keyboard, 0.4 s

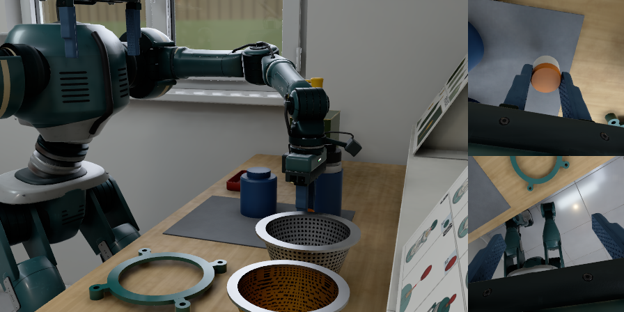R -206 21 822, 0 100 0, -61 0 -79, 110. L 136 334 927, 0 100 -1, -43 0 -90, 35. Base. Camera 399, 0 23 97, 100 1 0

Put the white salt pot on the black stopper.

L> d10 r78 w24 x35
